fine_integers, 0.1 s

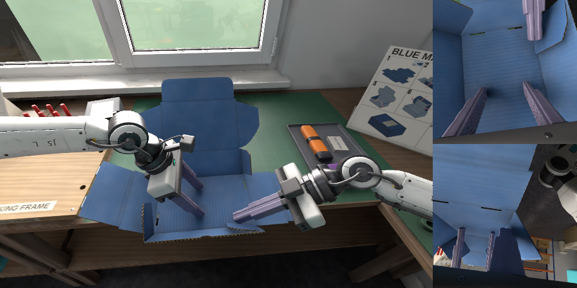R 354 -78 795, -1 82 -57, -100 -1 0, 0. L 422 19 779, 0 -42 -91, -100 -1 0, 70. Base. Head -5 43. Camera 151 -7 1229, 72 -6 -69, -8 -100 0
35446,-7849,79493,-16478,16358,8600,0,42228,1939,77856,19915,-19797,4340,6962,0,0,0,-811,7584

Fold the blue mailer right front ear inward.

37474,-10111,80957,-16467,16363,8617,0,42215,2030,76869,19939,-19819,4260,6972,14,-1,1,-815,7584
